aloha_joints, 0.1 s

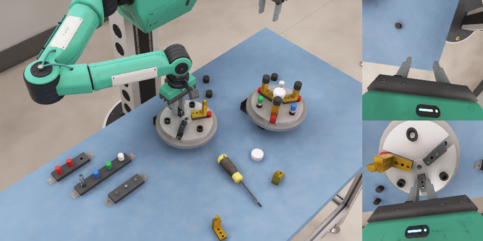R joints 84 59 -87 126 -94 90 -114, 459 -250 89, 0 0 -100, 2 -100 0, 18. L joints 112 61 -99 135 -75 90 -16, 394 238 198, 0 0 -100, -100 0 0, 56. Torso joints 616. Base. Camera 1193 -871 1116, -50 43 -75, 66 75 0
[1.952, 1.057, -1.719, 2.363, -1.315, 1.567, -0.275, 0.51, 1.459, 1.029, -1.523, 2.194, -1.644, 1.566, -1.993, 0.16, 0.616, 0.000, 0.000, 0.000]

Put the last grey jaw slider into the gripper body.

[1.952, 1.057, -1.719, 2.363, -1.314, 1.567, -0.275, 0.51, 1.460, 1.030, -1.522, 2.197, -1.643, 1.568, -1.992, 0.27, 0.616, 0.000, 0.000, 0.000]
